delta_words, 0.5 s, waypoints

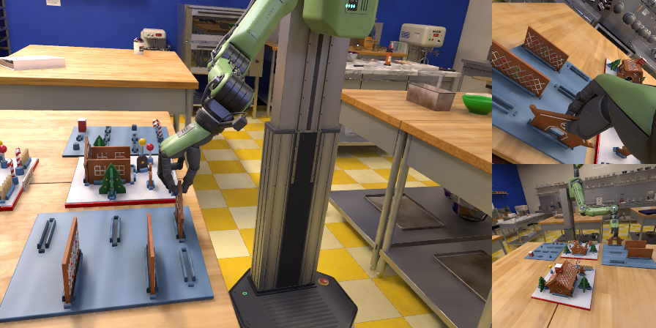R -111 366 779, 0 100 1, -97 0 -26, 1, tips 15 38 124, 24 54 125, 7 53 126, -10 40 64. Base. Camera 471, 3 36 93, 100 -8 0

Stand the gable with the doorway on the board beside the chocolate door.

R right 22 up 41 away 3 tipaway 1 ccw 5 tipleft 2 close 1t502521492i498492497m499489495r500500495 B500500500
